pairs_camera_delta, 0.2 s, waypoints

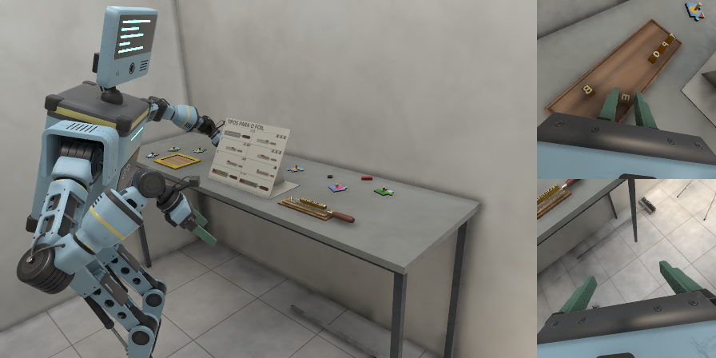R -169 140 1131, 62 63 46, 32 32 -89, 110. L -192 -150 2233, 71 68 16, -13 35 -93, 27. Base. Camera 701, -6 -93 -36

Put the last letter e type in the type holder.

R: position x=+0 y=+0 z=+0 | L: position x=+3 y=+8 z=+3 | base forward=+0 left=+0 turn_left=+0.0
